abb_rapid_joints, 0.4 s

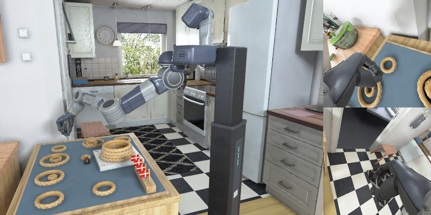R joints 86 81 -69 102 84 -75 1, 458 -385 290, 1 0 -100, 98 20 1, 23, tips 15 28 124, 24 66 125, 6 65 125, -10 40 66, -22 39 60. L joints 59 64 -75 66 36 -64 44, 605 465 119, 0 0 -100, -82 -57 0, 0, tips 15 -41 124, 23 -50 126, 7 -50 125, -10 -40 62, -21 -40 56. Torso joints 638. Base. Camera -603 1059 547, 64 -73 -22, -75 -66 -1
T_ROB_R: MoveAbsJ [86.3,80.6,-69.2,102.2,83.8,-74.7,1.2], vmax, fine, tool0;
T_ROB_R: g_MoveTo 22.9;
T_ROB_R: Set_thumb [14.8,27.7,124.4];
T_ROB_R: Set_index [23.7,65.9,124.9];
T_ROB_R: Set_middle [6.4,65.5,125.0];
T_ROB_R: Set_ring [-9.7,39.9,65.7];
T_ROB_R: Set_little [-21.6,38.7,59.5];
T_ROB_L: MoveAbsJ [58.7,64.3,-74.6,66.5,36.0,-64.0,43.6], vmax, fine, tool0;
T_ROB_L: g_MoveTo 0.0;
T_ROB_L: Set_thumb [15.1,-41.1,124.4];
T_ROB_L: Set_index [23.3,-50.4,125.6];
T_ROB_L: Set_middle [6.6,-50.0,125.4];
T_ROB_L: Set_ring [-10.2,-40.1,62.5];
T_ROB_L: Set_little [-21.0,-39.7,56.1];
Set_torso [638.3];
Set_base [0.0,0.0,0.0];

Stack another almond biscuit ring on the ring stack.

T_ROB_R: g_MoveTo 22.8;
T_ROB_R: Set_thumb [14.7,27.8,124.4];
T_ROB_R: Set_index [23.6,66.0,124.9];
T_ROB_R: Set_middle [6.3,65.5,125.0];
T_ROB_R: Set_ring [-9.8,40.1,65.1];
T_ROB_R: Set_little [-21.4,38.6,59.5];
T_ROB_L: MoveAbsJ [59.1,64.1,-74.4,65.4,36.4,-63.0,42.4], vmax, fine, tool0;
T_ROB_L: Set_thumb [15.2,-39.3,123.6];
T_ROB_L: Set_index [23.8,-54.2,125.7];
T_ROB_L: Set_middle [6.6,-54.5,124.9];
T_ROB_L: Set_ring [-10.1,-41.0,62.0];
T_ROB_L: Set_little [-21.1,-40.0,56.1];
